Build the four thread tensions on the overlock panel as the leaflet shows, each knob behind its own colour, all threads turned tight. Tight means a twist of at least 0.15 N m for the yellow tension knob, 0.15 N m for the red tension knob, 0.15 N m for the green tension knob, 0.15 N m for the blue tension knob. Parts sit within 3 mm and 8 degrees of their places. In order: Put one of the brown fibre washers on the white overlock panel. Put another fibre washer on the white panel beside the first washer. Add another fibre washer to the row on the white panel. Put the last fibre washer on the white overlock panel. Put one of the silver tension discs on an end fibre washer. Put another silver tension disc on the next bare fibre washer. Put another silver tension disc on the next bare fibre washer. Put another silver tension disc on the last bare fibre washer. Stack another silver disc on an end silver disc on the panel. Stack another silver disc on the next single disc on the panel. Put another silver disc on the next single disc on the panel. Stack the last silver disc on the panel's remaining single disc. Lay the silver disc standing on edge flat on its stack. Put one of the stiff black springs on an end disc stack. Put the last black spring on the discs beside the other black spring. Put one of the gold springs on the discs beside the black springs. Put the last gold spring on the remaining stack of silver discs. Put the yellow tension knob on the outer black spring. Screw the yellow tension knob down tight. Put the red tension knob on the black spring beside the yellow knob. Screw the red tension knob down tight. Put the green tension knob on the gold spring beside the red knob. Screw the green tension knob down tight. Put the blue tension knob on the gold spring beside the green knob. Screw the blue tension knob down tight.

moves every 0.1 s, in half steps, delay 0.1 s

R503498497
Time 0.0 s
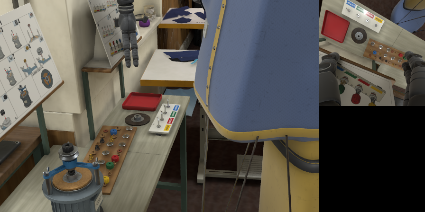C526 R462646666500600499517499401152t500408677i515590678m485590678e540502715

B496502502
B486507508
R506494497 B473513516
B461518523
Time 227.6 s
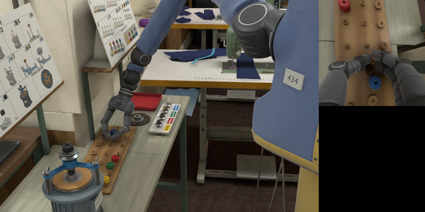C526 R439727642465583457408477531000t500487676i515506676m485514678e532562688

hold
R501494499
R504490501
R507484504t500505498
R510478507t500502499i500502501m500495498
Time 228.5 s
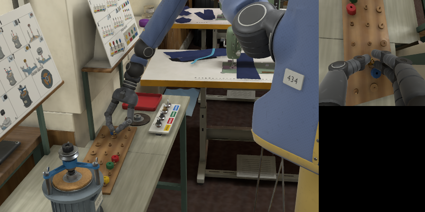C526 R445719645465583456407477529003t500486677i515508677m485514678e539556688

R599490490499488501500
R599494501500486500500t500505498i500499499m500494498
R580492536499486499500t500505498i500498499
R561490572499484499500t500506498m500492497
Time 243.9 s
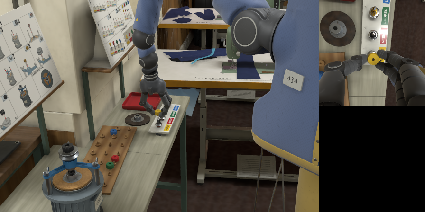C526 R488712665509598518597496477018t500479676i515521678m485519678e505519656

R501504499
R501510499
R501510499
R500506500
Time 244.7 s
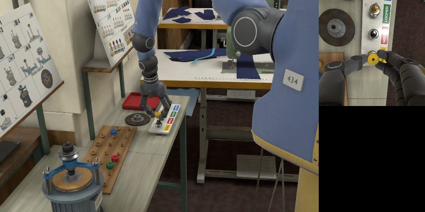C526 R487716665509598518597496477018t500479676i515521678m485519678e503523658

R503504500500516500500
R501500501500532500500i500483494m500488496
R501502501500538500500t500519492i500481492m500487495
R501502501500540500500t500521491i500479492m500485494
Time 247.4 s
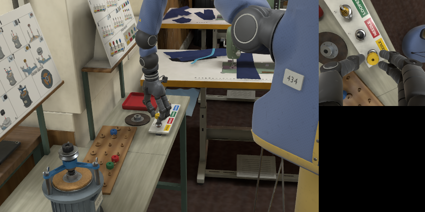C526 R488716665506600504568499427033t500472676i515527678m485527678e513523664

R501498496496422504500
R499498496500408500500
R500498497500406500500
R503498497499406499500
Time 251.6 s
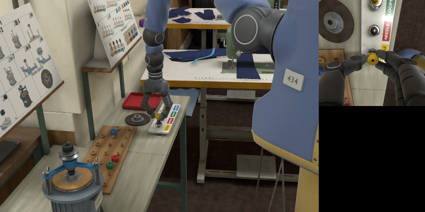C526 R488716665500600500595499468017t500479676i515518678m485519677e511521661

R503496500501596501500
R501496499501596501500
R503496500501596501500e527516524
R503496500500596500500
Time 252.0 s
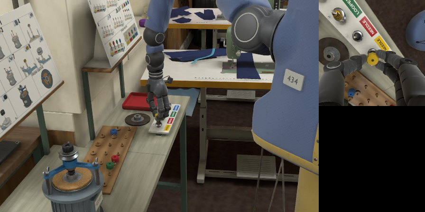C526 R488716665500600500548500412017t500479676i515518678m485518677e518522666

R503496500500596500500
R503496500501596501500
R503496500501596501500
R503496500500598500500e528520523
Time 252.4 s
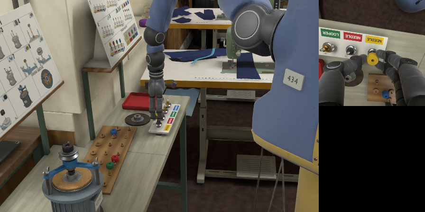C526 R488716666500600500476500403017t500479676i515518678m485518677e524524670

R503496500500596500500
R503496500501596499500
R503496497501596499500
R503496497501598501500
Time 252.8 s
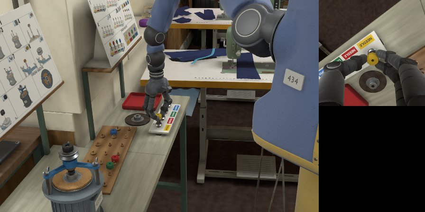C526 R489716665500600500417500445017t500479676i515518678m485518678e531527674

R503496497501598501500
R504496499501596499500e522524520
R503496497500596500500
R503496497500596500500
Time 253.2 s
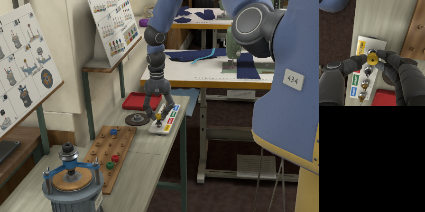C526 R489716665500600500401500516017t500479676i515518678m485518678e537530678

R501496499500570500500
R501496499501530499500
hold
hold
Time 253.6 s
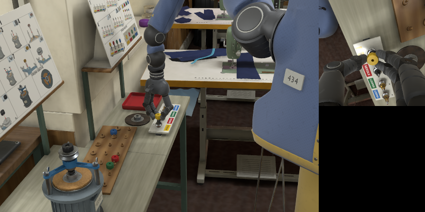C526 R489716665500600500416500555017t500479676i515518678m485518678e541533680

Rt500516494i500486495m500489496
R503496500500494500500t500505499i500496499m500497499
R503496500500482500500t500499500i500501500m500501500
R503498500499466499500t500498500i500502500m500502500
R503498500499440499500t500497500i500503500m500503500
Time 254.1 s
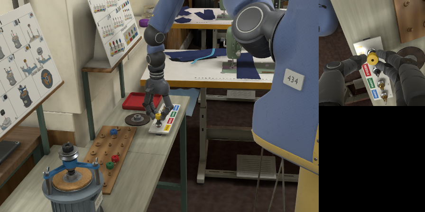C526 R489716665500600500412500547021t500477677i515521679m485520678e540532679

R500498500500414500500t500496500i500504500m500505500
R500498500500402500500t500495500i500505499m500506500e469494488
R501498499500402500500t500497500i500505499
R500496500500404500500i500503500
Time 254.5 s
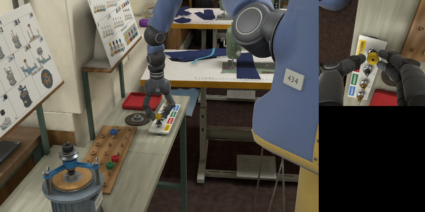C526 R489716666500600500400500493029t500473677i515525678m485524678e536530677

R499496499500404500500i500501500
R499498499500404500500
R499498499500404500500i500499500e470498487
R499498499500404500500
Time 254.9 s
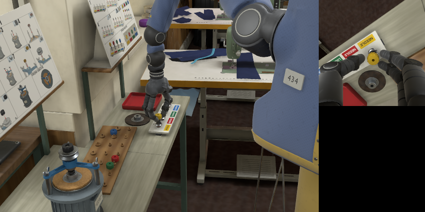C526 R489716666500600500438500421033t500472677i515528678m485527678e528526672

R500496497500404500500
R500496497500404500500
R500498497500402500500
R500498497501404499500e468502487
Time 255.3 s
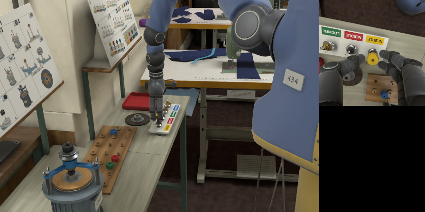C526 R488716666500600500499500400033t500472677i515527678m485527678e523524669

R499496499500404500500
R500496497500404500500
R500498497500404500500
R501498496500402500500
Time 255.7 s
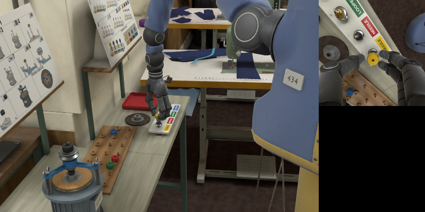C526 R488716665500600500566500425033t500472677i515527678m485527678e517522665

R501498496500404500500
R503498497500404500500
R503496497500404500500e478504488
R501496496500404500500
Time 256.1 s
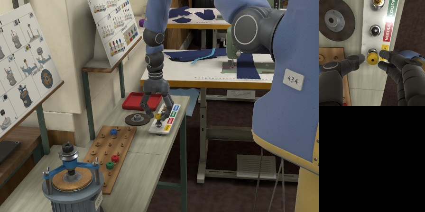C526 R488716665500600500600500500033t500472677i515527678m485527678e509520660

R501498499499404499500
R501498499499404499500
R504498499500404500500
R503498497500404500500
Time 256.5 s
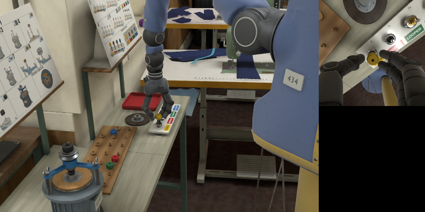C526 R488716665501600500579500561033t500472677i515527678m485527678e505520656

R504496499500404500500
R503496500500404500500
R503498500499402499500e476508490
R503498500499422499500
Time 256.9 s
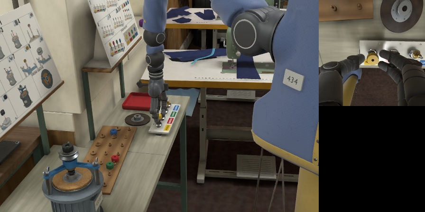C526 R488716665500600501517499598033t500472677i515527678m485527678e498519652

R503498500499462501500
hold
hold
R501496499t500505500i500495500m500496500
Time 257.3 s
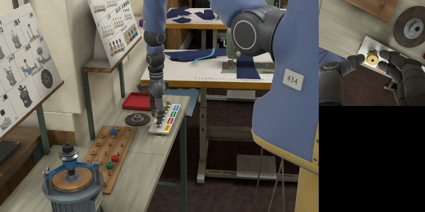C526 R489716665500600500481500598033t500472677i515527678m485527678e497520650

hold
Rt500505500i500495500m500496500
Rt500505500i500495500m500496500
Rt500505500i500495500m500496500
